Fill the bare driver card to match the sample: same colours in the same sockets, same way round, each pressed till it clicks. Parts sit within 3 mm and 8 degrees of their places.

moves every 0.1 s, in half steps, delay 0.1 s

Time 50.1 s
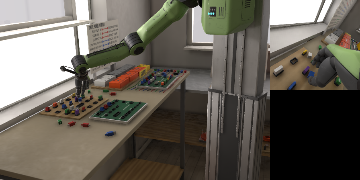C517 R421622633484599505511497599034t515523624i524571625m506572625r490540566e496557625

hold
hold
R502514498498498500500
R502526498
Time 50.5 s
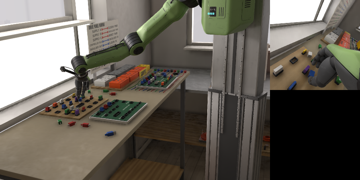C517 R421623633483599504513498599034t515523624i524571625m506572625r490540566e496557624

R502524498498498500500
R500512500498498502500
R500506500
R502502500500500500500
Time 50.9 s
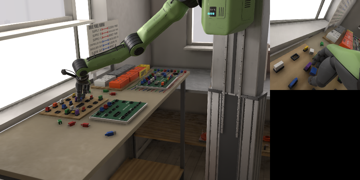C517 R421627632482598502511500599034t515523624i524571625m506572625r490540566e496558623

hold
hold
R498498500t500503500i500496500m500496500
R498498500500502498500t500504500
Ri500496500m500496500
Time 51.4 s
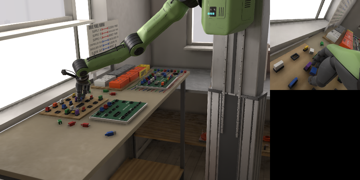C517 R421627632483598502511500599030t515524624i524569625m506570625r490540566e496558623

Rt500503500i500495500m500496500
Rt500503500m500496500
Ri500495500m500496500
Rt500503500i500495500m500496500
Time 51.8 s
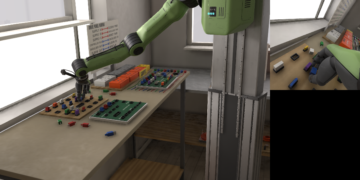C517 R421627632484599502512500599021t516528624i524564625m506565625r490540566e495557622

Rt499503500i500495500m500496500
R500500500t499503500i500495500m500496500
Rt500501500i500499500m500499500
R500498500t501507498i499497498m500497498r500500499
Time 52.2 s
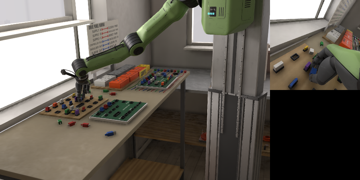C517 R421627632484599502512500599016t515529624i524560626m506561625r490540566e495557622

R500494500t502514496i498494497m500495497r500500497
Rt502517495i498492497m500493497e500494502
Rr500500497
Rm499493497r500500497
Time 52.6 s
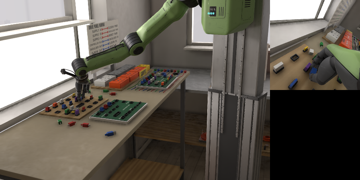C517 R421626633484599502512500599014t515531624i523560625m507561625r490540563e495557623

Ri499491497
Rr500501497
hold
hold
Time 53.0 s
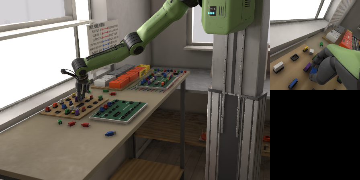C517 R421626632484599502512500599014t515531624i524559625m506561625r490541559e495557622

Rr500501498
R502498500
R500496500
R500490500502498500500r500501499
R500480500504496501500
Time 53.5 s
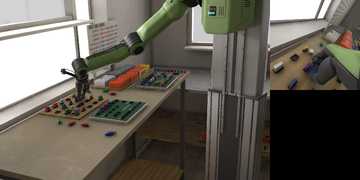C517 R421626632484599502512500599014t515531624i524559625m506561625r490542557e496557623

R502470500507492503500
R506462499509486502500
R511460495511478502500
R521460491512470499500
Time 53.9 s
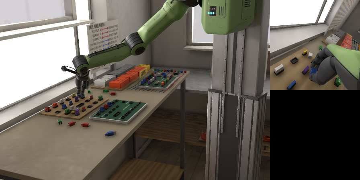C517 R422620632482598506506495600014t515531624i524559625m506561625r490543556e498558627

R529468491512462499500
R534482488512454499500
R533496491510448500500
R528500489508446500500
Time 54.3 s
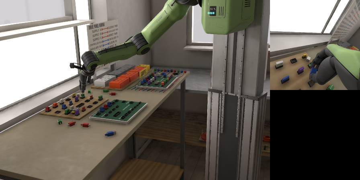C517 R427614631480598510480486597014t515531624i524559625m506561625r490543556e505560640

R524502490508446500500
R524502488506446501500
R526502488506446501500
R527500486508446498500
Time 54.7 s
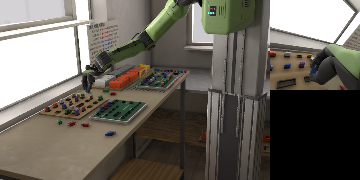C517 R432614629476597507445480581014t515531624i524559625m506561625r490543556e512557654

R527500486507446496500
R527502484507446496500
R529502481507446494500
R526502480507446494500
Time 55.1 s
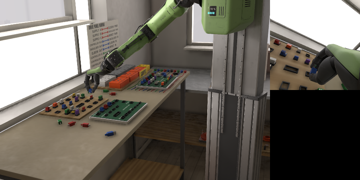C517 R438613626475597504418477553014t515531624i524559625m506561625r490543556e515548666

R525502476506446492500
R523504474506448492500
R522504472504448491500
R524502470502446491500
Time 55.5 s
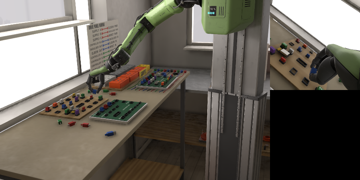C517 R443613622479598500404480517014t515531624i524559625m506561625r490543556e512536673

R524502468502446489500
R523502466500446490500
R523500466497448488500
R525498466497448486500
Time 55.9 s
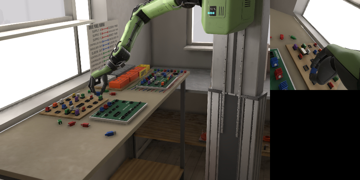C517 R448614615487599495403486479014t515531624i524559625m506561625r490543556e506524674

R527498467495448485500
R532498468492448483500
R538498477492450481500
R546500486491452477500
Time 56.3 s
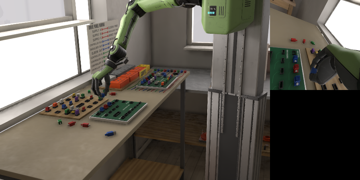C517 R454614608500599489417494445014t515531624i524559625m506561625r490543556e500515671

R552502496490456476500
R558502510492458475500
R565502522492458473500
R571500535491458471500
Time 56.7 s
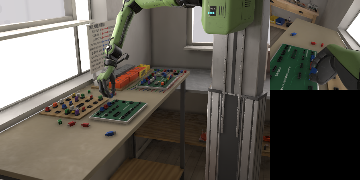C517 R465614607520597486438502421014t515531624i524559625m506561625r490543556e496509667

R580502537490460476500
R589508533491462486500
R581518521496474499500
R549528509502490516500
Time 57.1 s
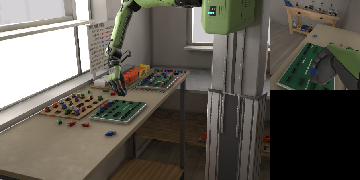C517 R482615614539591489464504407014t515531624i524559625m506561625r490543556e495508666

R523530501505502523500
R508524498507506523500
R502516498506506517500
R500510500505506511500
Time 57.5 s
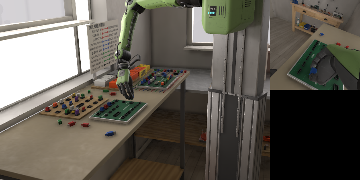C517 R488621615527596492466502406014t515531624i524559625m506561625r490543556e500512671

R500506500
hold
hold
hold
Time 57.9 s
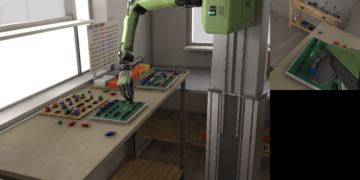C517 R488623615522597493464502407014t515531624i524559625m506561625r490543556e502513673

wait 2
R500502498502508502500
R499506496505516503500
R502508498503514505500
R502508502499508506500t501517495i498492498m500494498
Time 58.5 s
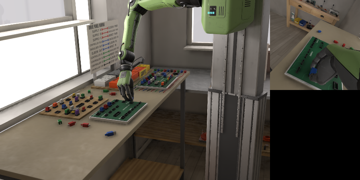C517 R488623615521598494459503409014t515531624i524559625m506560624r490543556e503514673

R502506502499504506500
hold
hold
hold
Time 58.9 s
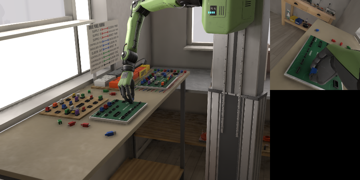C517 R488624615517598493455502411014t515531624i523559626m506560625r490543556e506516676

R498506502498502502500t502521493i499490496m500492497
R499510504497504505500t502522492
R499514506498504509500i498490496
R499516506498504509500
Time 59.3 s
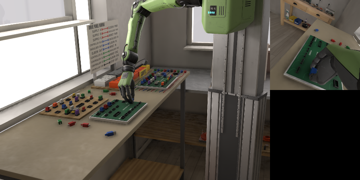C517 R488625615516598492454500411013t515531624i524559625m507560625r490543556e508517677

R497514507497504507500t502521493m499491496
hold
hold
hold
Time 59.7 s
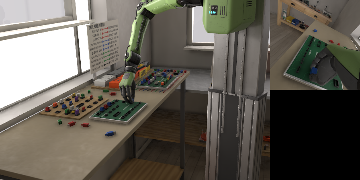C517 R488626615511599490452496412013t515531624i523558625m506559624r490543556e512521679

R498506502502500500500t501511497i499495499m500496499
R500502500503500497500t499500500i500500501m500500501
R498498498503496493500t500499500i500502500m500502500
R498492500502494489500t500498500i500503500m500503500
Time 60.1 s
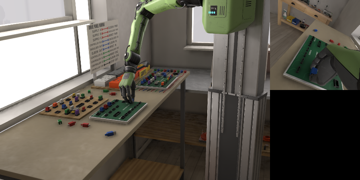C517 R488626614512599491453498412015t514529624i523558625m506559624r490543556e511520678

R498486500499492488500t500498500i500504500m500504500
R498482500499490488500t500494500i500510500m500508501r500499502
R494478501498488482500i500509500m500508501r500499505
R482474504499488480500t500497500i500507500m500506501r500499505
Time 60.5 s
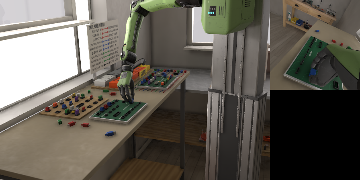C517 R488624614520598492458501409024t514525624i523564625m506565624r490543557e504515674

R451478501508498488500r500499505
R421484495517510502500r500499505
R415490486520520518500m500501500r500499504
R424494482519526529500i500501500
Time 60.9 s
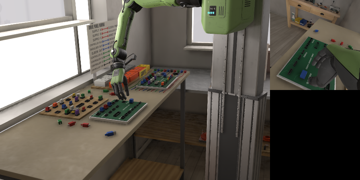C517 R479619615528596497459509409033t515522624i523571625m506570625r490541564e494508666

R441496491518530533500
R450498505518532533500
R457500520515536531500
R461500529515540529500
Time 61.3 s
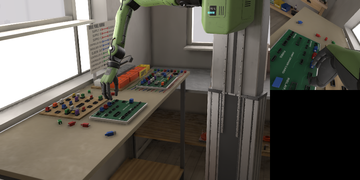C517 R464618613508599507440510421034t514522624i523571625m506571625r490541566e493507665

R468498538514544527500
R475498545512546526500
R480498546507550523500
R482498545504552520500
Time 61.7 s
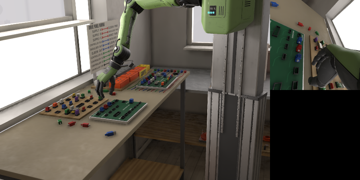C517 R457618621492598516417503444034t514522624i523571625m506571625r490541566e499512670

R478498540502552518500
R475500536500552518500
R472500531498552517500
R469500525495552515500
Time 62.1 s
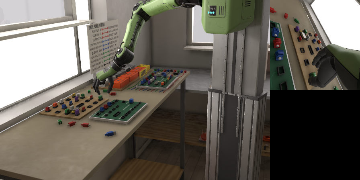C517 R452618630486597522403491478034t514522624i523571625m506571625r490541566e509524675

R464500521495554515500
R459500519497554513500
R455496520496554511500
R451494521498554511500
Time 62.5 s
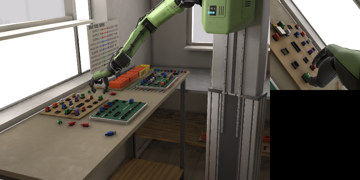C517 R446619635486596524403482516034t514522624i523571625m506571625r490541566e516541672

R452494523498554509500
R454496523497554507500
R454496525497554505500
R454496525497554503500
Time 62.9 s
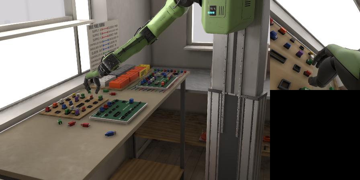C517 R436618639491596527418477552034t514522624i523571625m506571625r490541566e514553661

R454496525494554501500
R457496526492554502500
R461496527492552500500
R463496527490548500500
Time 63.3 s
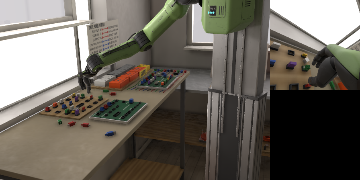C517 R427618644500597524444480581034t514522624i523571625m506571625r490541566e505557645

R463496527487542505500
R463500527485536507500
R467504526484528510500
R474510520486522511500
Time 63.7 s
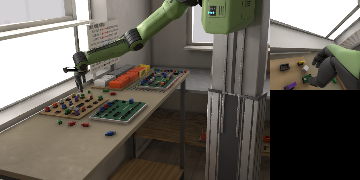C517 R419618649504599514473488595034t514522624i523571625m506571625r490541566e495552632

R485514514488514509500
R494518508491510506500
R498516502493506504500
R500510500497504503500
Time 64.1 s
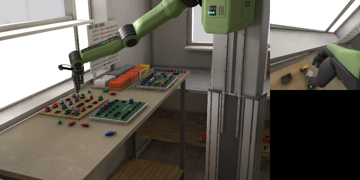C517 R415621652500600504485496599034t514522624i523571625m506571625r490541566e489547625

R500504500
hold
R500500500500500500500
hold
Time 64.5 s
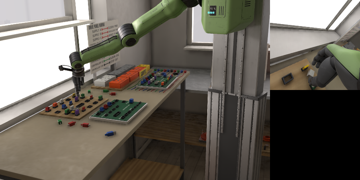C517 R415623652499600502487498599034t514522624i523571625m506571625r490541566e488546624

hold
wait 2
R502516500498498502500t501504500i500496500m500495500
R504530501497494503500
R504526501t500504500i500496500m500495500
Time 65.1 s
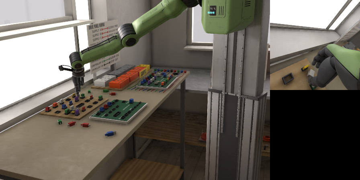C517 R415624652498600502486498599032t515523624i523571625m506570625r490541566e488546624

R500508500t500503500i500496500m500495500
Rt500503500i500496500m500495500
Rt500503500i500496500m500495500
Rt500503500i500496500m500495500
